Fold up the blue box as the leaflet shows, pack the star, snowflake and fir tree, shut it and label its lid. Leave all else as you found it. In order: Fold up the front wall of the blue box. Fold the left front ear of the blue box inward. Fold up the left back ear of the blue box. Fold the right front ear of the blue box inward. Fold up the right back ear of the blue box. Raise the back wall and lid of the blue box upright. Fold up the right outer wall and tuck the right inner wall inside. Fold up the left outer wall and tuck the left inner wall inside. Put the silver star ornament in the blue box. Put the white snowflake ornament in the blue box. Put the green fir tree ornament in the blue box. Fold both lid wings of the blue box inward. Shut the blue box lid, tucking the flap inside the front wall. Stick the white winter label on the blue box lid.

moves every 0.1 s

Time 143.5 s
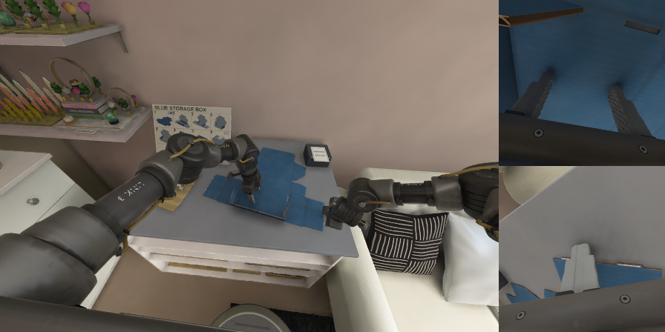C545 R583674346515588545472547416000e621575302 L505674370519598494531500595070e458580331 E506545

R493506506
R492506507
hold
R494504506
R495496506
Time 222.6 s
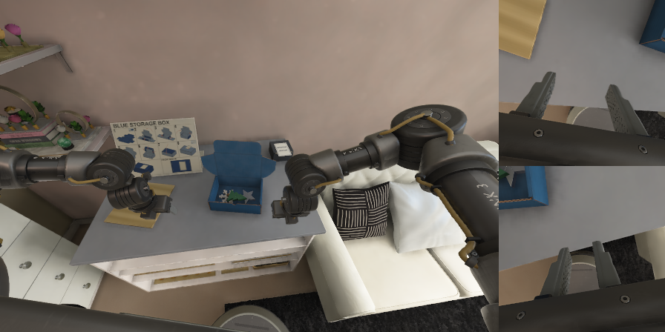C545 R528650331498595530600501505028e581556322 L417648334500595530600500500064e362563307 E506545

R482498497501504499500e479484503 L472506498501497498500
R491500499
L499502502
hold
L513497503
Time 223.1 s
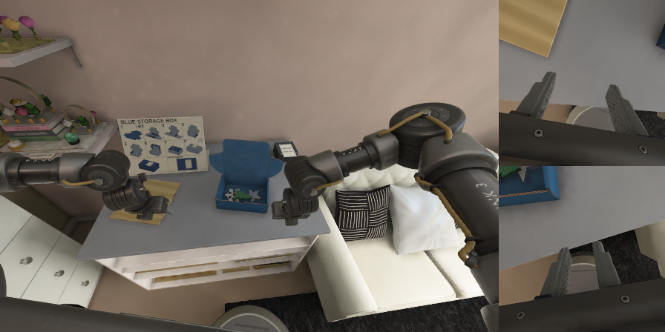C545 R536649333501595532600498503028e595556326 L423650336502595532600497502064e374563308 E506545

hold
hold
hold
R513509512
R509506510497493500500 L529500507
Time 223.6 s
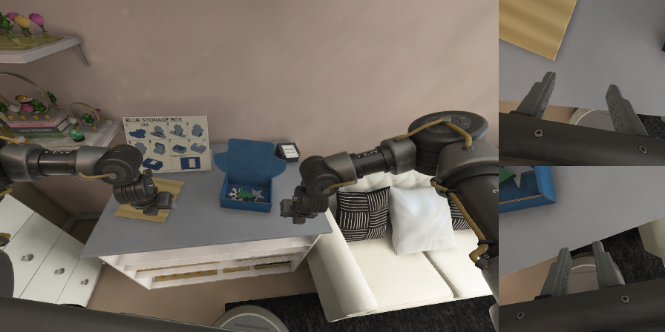C544 R543650336500595532600502497028e609559325 L426650340498595532600500504064e385562316 E506545

R515507512499496502525 L521499509499503501488
R513504522500489502500 L522500518500510500500
R506502533501478502500e483482505 L526500529500519498500
R498497545502465502500e487479505 L533499540501529496500
R501495554504461503500 L534498549502536496500
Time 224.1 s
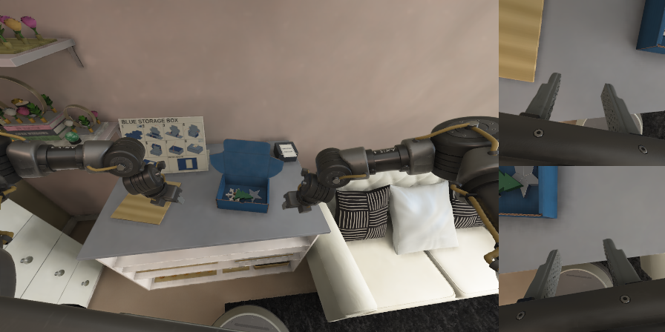C545 R544651345489594532598506517053e613559319 L430648347506595532599500483052e381563315 E506545

R504494560505459504500 L531497554502538496500
R505494562505458505500 L531497556502540495500
R505495562506458505500 L531496556502540495500
R505495563507458505500 L531496557503541495500
R506496562513463503500 L530496556503540495500e520491515
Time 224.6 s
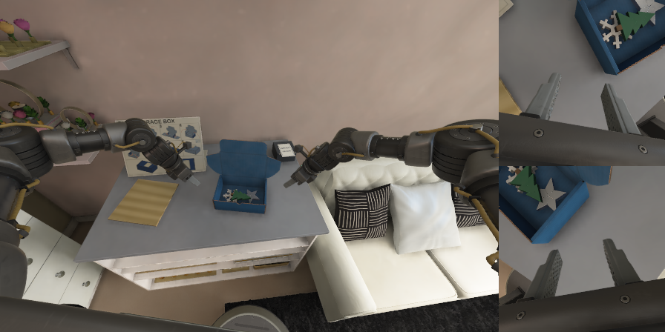C545 R543648374460589522559507581053e609560315 L443646374533592521562496422052e382564319 E506545

R508497559520468501500 L526497555505539495500e530488522
R508498547522477500500 L517497554511536495500e528492519
R506497532519485500500e497496502 L506497550518531494500
R500497514512493500500 L495498539520522494500
L490498528518515495500
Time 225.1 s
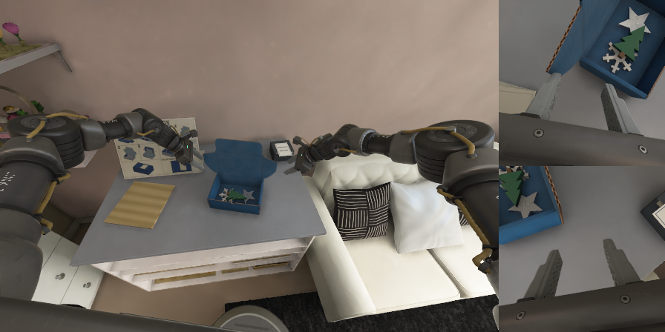C546 R541647389451581532532483593053e597562315 L444644395549585519516513402052e390563324 E506545

L493501514511507498500
R501502500500500500500 L501501507505503499500
hold
hold
hold
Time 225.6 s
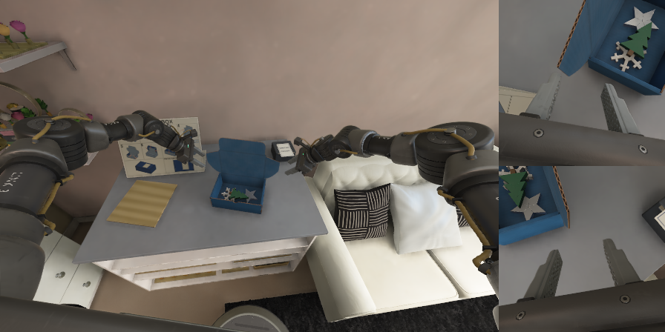C545 R543647390451581532532482593053e601563316 L446644398551583523512520403052e394565326 E506545

R500501497500503500500 L499503507499502500500
R494497491500505499500 L493503510499505500500
R489494488500506499500 L489502511500506499500
R488495489500505499500 L489501509500506499500
R493497492500503499500 L492501505
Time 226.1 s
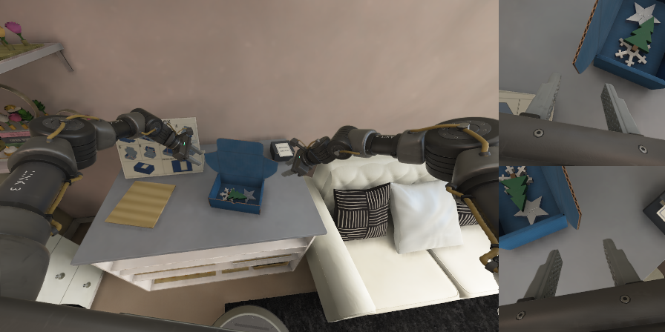C546 R538645385455582536538481590053e601560314 L441645402554582518505519402052e397566327 E506545

hold
R503502501
hold
R502503501500500500500
hold
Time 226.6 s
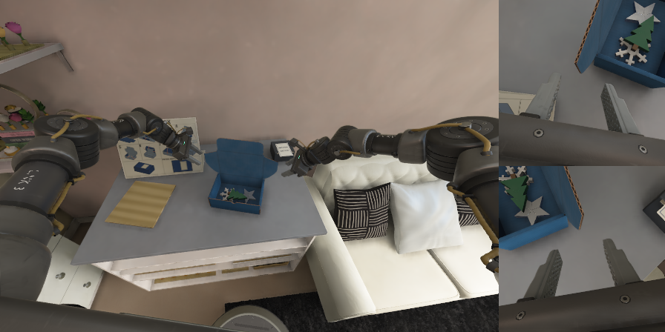C546 R538645384455582536539481590053e600559314 L440645402554583518504518402052e397566328 E506545

hold
R490505502 L507506499501500500500
R483509505501500500460 L515511498501501500460
R478513506501500500460 L519513497501501500460
R480512505500500499460 L515511497501500500460
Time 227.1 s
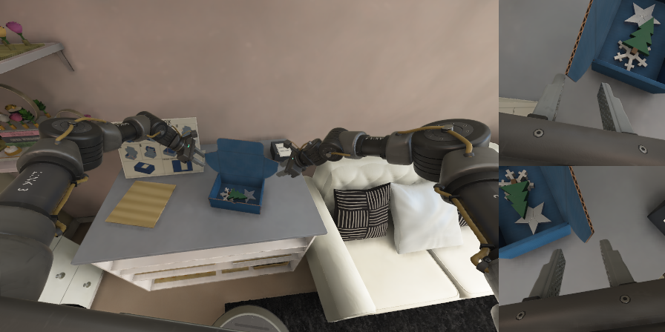C546 R533647386455581537539480590045e596562316 L445647401554582518503520402043e399568328 E506545

R484509499500500499460 L509508493500500500460
R490505493500500500470 L504505489500500499472
R494504489 L502503488
R496503489 L503502490
R498503493 L503502494
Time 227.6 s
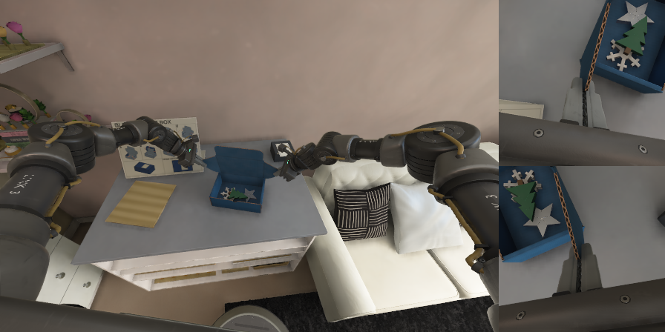C546 R528650382456582537539480590002e594563317 L446650396554582519504520402002e395568326 E506545

hold
R498502500
L503501500
hold
hold
R497502497501507501500 L504502496500494499500
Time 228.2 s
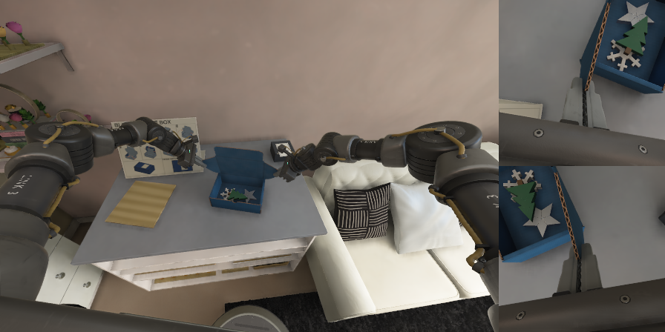C546 R528650382456582537539481590002e594563316 L446650396554582519505520402002e394568326 E506545

R495503494501514503500 L505503493499486497500
R491503490501523505500 L506503488499477495500
R489503489501528506500 L507503486499472494500
R486503488501531507500e494504502 L509503484499468493500
R485504489501532507500 L511503485499467492500
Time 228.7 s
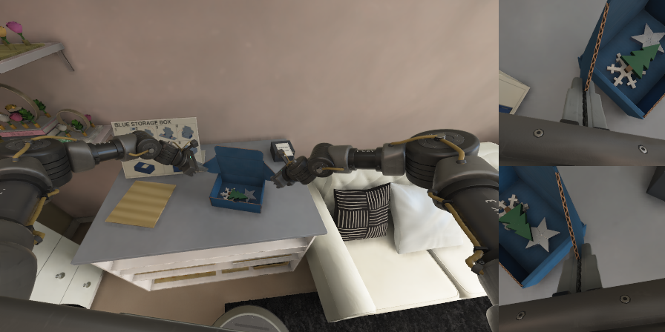C546 R524651377469578555575484565002e596567316 L448651390547578540547516413002e381573318 E506545

R484504491502532507500 L512504486499467492500
R484504493502532507500 L513503488500468492500
R484504495501532507500 L515503489499467492500
R484504496501532507500 L516503491499468492500
R484503498501532507500 L517502493499468493500
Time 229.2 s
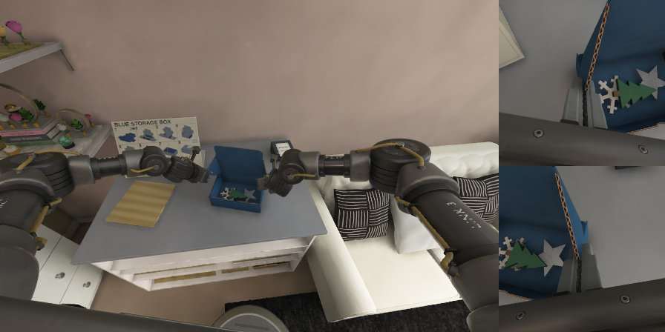C546 R517652374495575566599493515002e581575318 L454652384528575561587507451002e380580315 E506545

R484503499502531507500 L517502494500468493500
R485503500503528506500 L516502496500471494500
R488504500504522504500 L514503497502477494500
R493508498508513502500e471507498 L509506496506487495500
R497511495512506499500 L505510494512494496500e495508494
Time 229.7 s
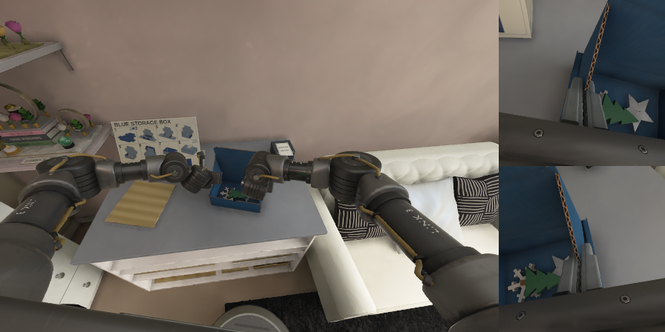C546 R511653373515570570598501479002e560583318 L459653382510569571599499487002e390587319 E506545

R499513493515501497500 L501512492515499497500
R500513494515498496500 L499511493515502498500
R501513494513496496500 L497512494513505500500
R502510497509496497500 L498508497509504500500
L500505499
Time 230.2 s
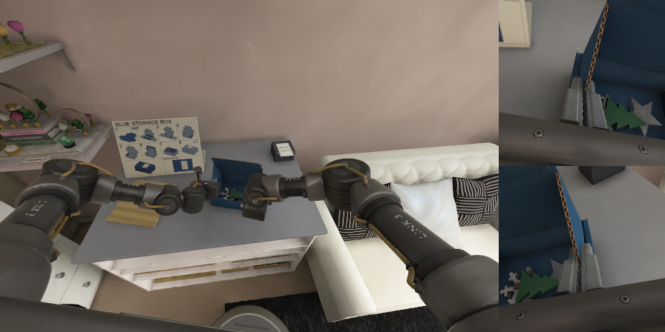C545 R512657371515553583598500482002e559588317 L459657379515553584599500483002e390589318 E506545

R503505502
hold
hold
hold
hold
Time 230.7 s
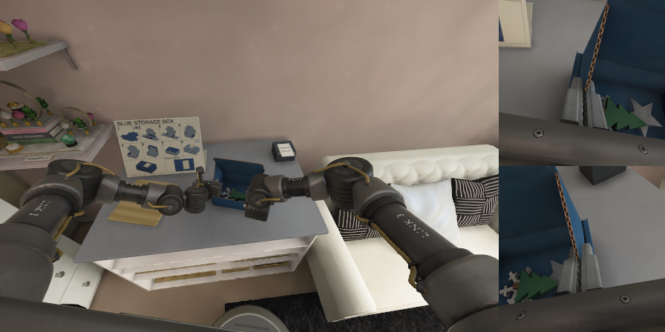C545 R515657372515553583598500483002e564587319 L462657381514553584599499483002e394590320 E506545

L504501504
R504504504501500500500 L504501505500500501500
hold
L504501504
hold
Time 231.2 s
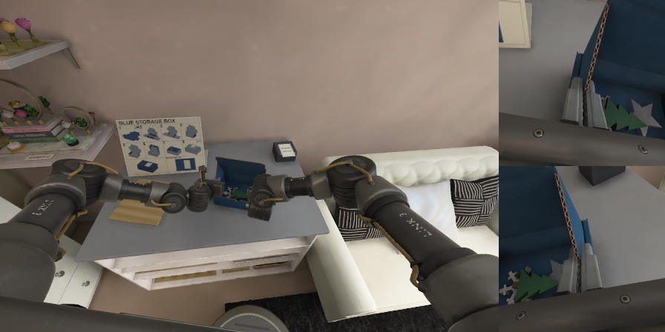C545 R518657373515553584598499483002e568587321 L465657382514552584599500483002e399590322 E506545

hold
L503502503500500501517
hold
hold
hold
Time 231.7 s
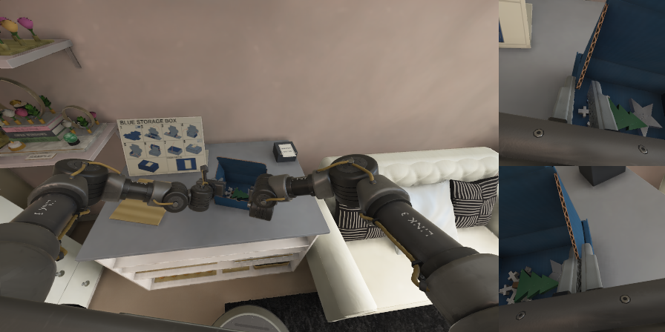C545 R520657374515553584599499483002e571586322 L467657383514552584599500483020e401591324 E506545

hold
hold
R502506506 L503502500498501500500
L501501491492501501500
L499500483486501502500
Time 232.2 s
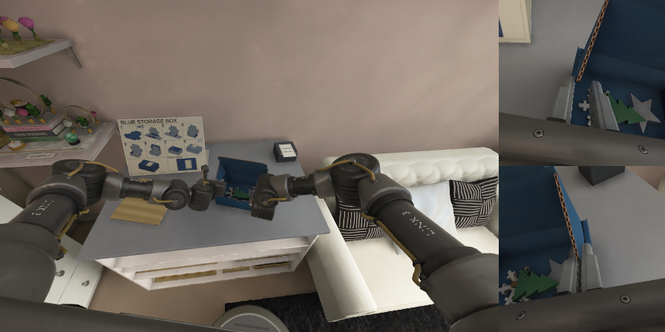C545 R521657374515553583599498483002e572585322 L468657381514558581599499483019e402591324 E506545

L496495483483502501500
L492492487482503498500
R499505506501501501500 L484484497479503491500
L477476506474504483529
L474469512472501478500
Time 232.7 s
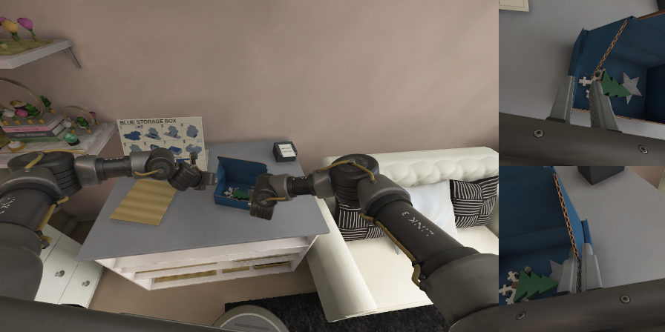C545 R520657374515554583598499483002e570586321 L460649377528578555596479481027e391581321 E506545

L477467513472497476500
L486470513475487478500
L497474515478477482500
L505479516480469487500
R502505505 L509480518480466489500
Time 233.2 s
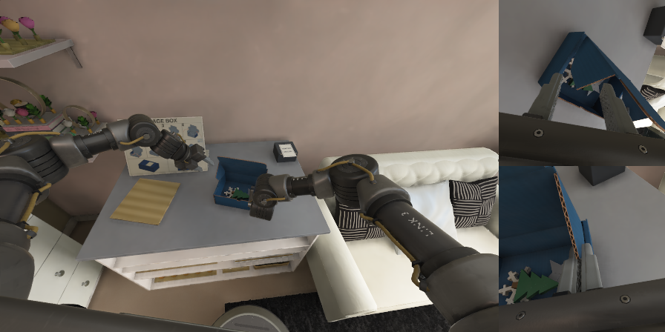C545 R521657374515553584598499483002e572586322 L457636382542583537585450518048e389571322 E506545

L511480519479465489500
L512480520479465488500
L513480520479465488500
L514480520479465488500
L514481520480466489500e483482492
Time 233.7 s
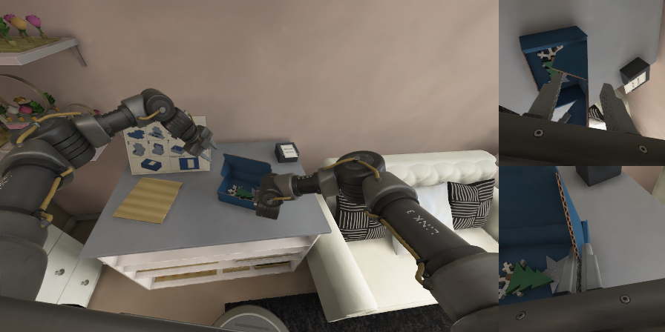C544 R529656375517554583598492484002e580584325 L466624392539587531540454579048e408566333 E506545

R493508512 L513482520481467490500e479484489
L515487516484474492500
L520491512488482493500
L533496506493490496500
L548500500
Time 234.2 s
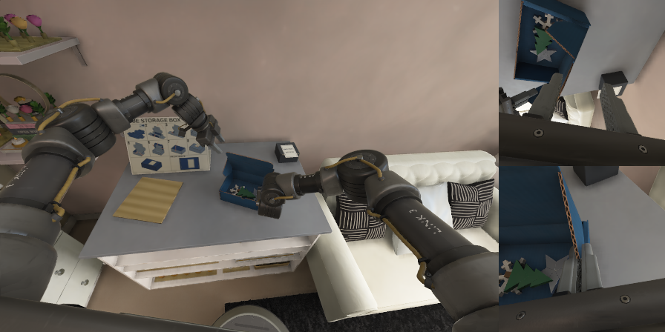C544 R530657375518554582598491484002e582583326 L476617395539588526506469595048e421561338 E506545

L552502498
L545503499
L528503502
L510504505
R486507508
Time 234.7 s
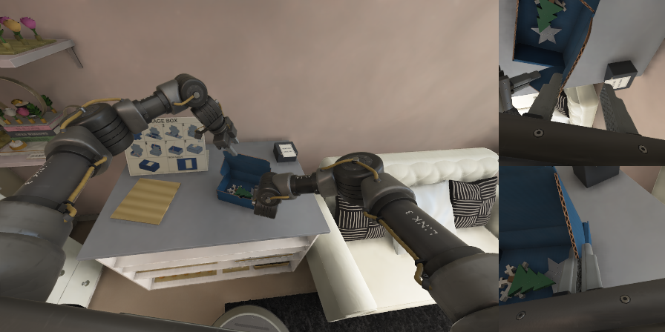C545 R524657375517553583598497482002e573585323 L487617391538589526506469595049e423562338 E506545

hold
hold
hold
hold
L496504504500505499500
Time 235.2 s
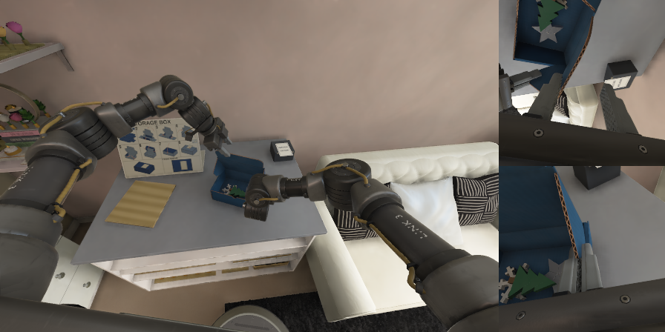C546 R513657371517552584598498481002e557588317 L477617387539589526507469595049e404563331 E506545

L502510508500509499500
R490505499 L505519507500510499500
L506527504500507500500
L505534500
L503537497
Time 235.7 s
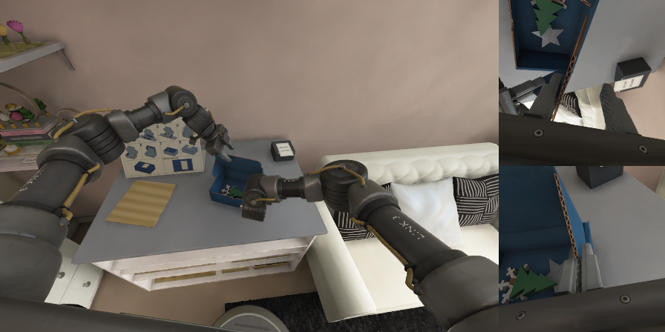C546 R512657371517552584598498481002e557589316 L479628388542588521518470594048e408567332 E506545

L502538498500500500500
L502533501
L502522502
L502513501
L501505499
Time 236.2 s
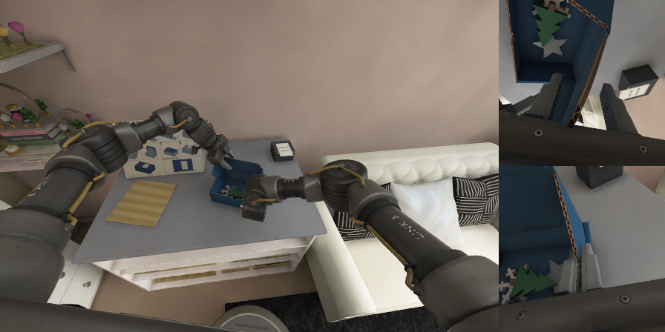C545 R512657372517551584598497481002e556589317 L479636387541588522518469593048e407574331 E506545

R498504501499499503517 L501498497
L501496498
R499504501
hold
R500502500499500501500
